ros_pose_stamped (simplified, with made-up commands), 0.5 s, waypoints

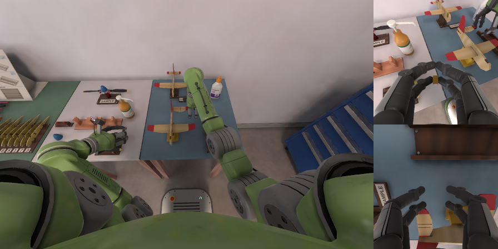R 573 -45 95, 0 -1 -100, -100 -3 0, 41, tips 18 -28 146, 18 29 146, -18 28 147, -18 -29 146. L 392 290 191, 69 -26 -67, -35 -94 0, 0, tips 18 6 146, 18 -7 146, -18 -12 147, -18 11 147. Base. Camera 102 -2 714, 53 -1 -85, -2 -100 0
right_pose: {position: {x: 0.5727, y: -0.0449, z: 0.0952}, orientation: {x: 0.718, y: -0.696, z: 0.002, w: 0.002}}
right_gripper: {position: 0.0413}
right_thumb: {thumb_x: 0.0181, thumb_y: -0.0284, thumb_z: 0.1464}
right_index: {index_x: 0.0184, index_y: 0.0288, index_z: 0.1464}
right_middle: {middle_x: -0.0184, middle_y: 0.0284, middle_z: 0.1466}
right_ring: {ring_x: -0.0184, ring_y: -0.0288, ring_z: 0.1464}
left_pose: {position: {x: 0.3916, y: 0.2900, z: 0.1910}, orientation: {x: 0.900, y: -0.161, z: 0.398, w: 0.071}}
left_gripper: {position: 0.0000}
left_thumb: {thumb_x: 0.0184, thumb_y: 0.0062, thumb_z: 0.1455}
left_index: {index_x: 0.0184, index_y: -0.0070, index_z: 0.1457}
left_middle: {middle_x: -0.0184, middle_y: -0.0117, middle_z: 0.1473}
left_ring: {ring_x: -0.0184, ring_y: 0.0113, ring_z: 0.1469}
base: {forward: 0.0000, left: 0.0000, turn_left: 0.000}

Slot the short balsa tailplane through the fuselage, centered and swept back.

right_pose: {position: {x: 0.5743, y: -0.0135, z: 0.0944}, orientation: {x: 0.720, y: -0.694, z: 0.000, w: 0.002}}
right_gripper: {position: 0.0415}
right_thumb: {thumb_x: 0.0181, thumb_y: -0.0279, thumb_z: 0.1463}
right_index: {index_x: 0.0184, index_y: 0.0290, index_z: 0.1464}
right_middle: {middle_x: -0.0184, middle_y: 0.0285, middle_z: 0.1465}
right_ring: {ring_x: -0.0184, ring_y: -0.0290, ring_z: 0.1463}
left_pose: {position: {x: 0.3917, y: 0.2904, z: 0.1908}, orientation: {x: 0.900, y: -0.161, z: 0.398, w: 0.071}}
left_gripper: {position: 0.0003}
left_thumb: {thumb_x: 0.0184, thumb_y: 0.0049, thumb_z: 0.1450}
left_index: {index_x: 0.0184, index_y: -0.0040, index_z: 0.1441}
left_middle: {middle_x: -0.0184, middle_y: -0.0040, middle_z: 0.1442}
left_ring: {ring_x: -0.0184, ring_y: 0.0037, ring_z: 0.1439}
